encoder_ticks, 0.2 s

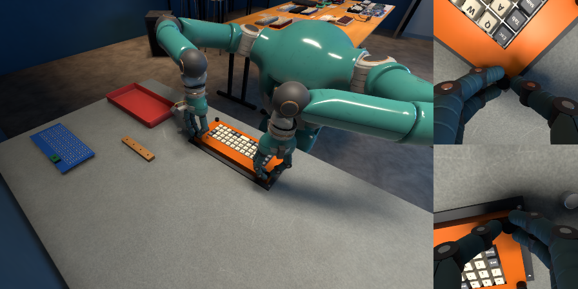R joints 125 63 -80 103 101 -89 165, 517 -133 45, 0 -1 -100, -13 -99 1, 8, tips 0 -12 146, 12 11 147, -12 14 147. L joints 120 64 -74 105 -81 92 -163, 510 139 44, -1 0 -100, -63 78 0, 7, tips 0 13 146, 12 -10 147, -12 -12 147. Torso joints 315. Base. Camera 887 257 501, -56 -46 -69, -64 76 1
3468,2768,1135,3221,3198,1040,3921,8,0,-12,146,12,11,147,-12,14,147,3410,2780,1211,3241,1131,3091,193,7,0,13,146,12,-10,147,-12,-12,147,315,0,0,2048

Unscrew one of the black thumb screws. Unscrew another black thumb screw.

3466,2769,1137,3221,3197,1039,3898,0,0,-4,143,12,8,145,-12,9,145,3410,2780,1211,3241,1131,3091,216,0,0,4,142,12,-6,144,-12,-4,144,315,0,0,2048
